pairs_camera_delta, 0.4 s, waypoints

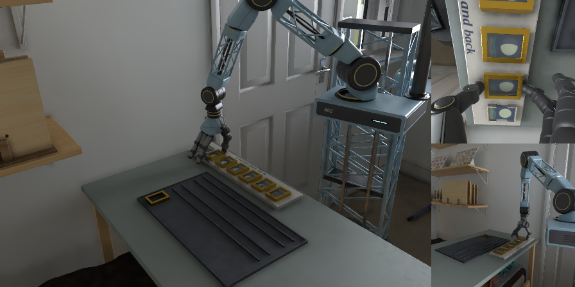R -3 38 1855, 2 89 45, -82 27 -50, 76, tips 0 -51 176, 30 105 171, 0 48 178, -30 111 168. Base. Camera 882, -3 -90 -43

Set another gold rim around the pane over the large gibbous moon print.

position x=+0 y=+1 z=+1 grip=-1 thumb thumb_x=+0 thumb_y=-1 thumb_z=+0 index index_x=+0 index_y=+0 index_z=+0 middle middle_x=+0 middle_y=+1 middle_z=+0 ring ring_x=+0 ring_y=+1 ring_z=+0 | base forward=+0 left=+0 turn_left=+0.0
